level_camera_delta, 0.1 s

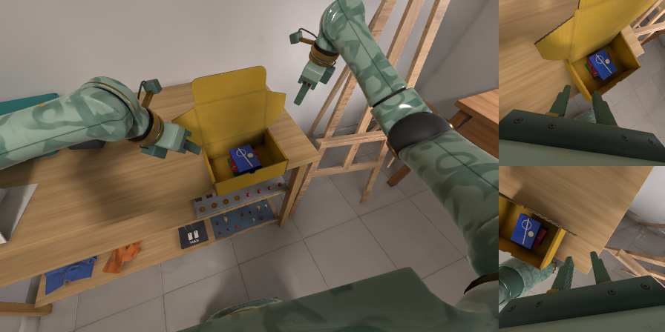R 156 354 533, -19 97 14, 46 -4 89, 32. L -153 364 334, 29 86 43, 92 -12 -38, 41. Base. Head -13 53. Camera 554, 0 80 60, 100 0 0

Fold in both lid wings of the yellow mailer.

R492491502499482498500 L478488488505516498496 B500500500 E500500
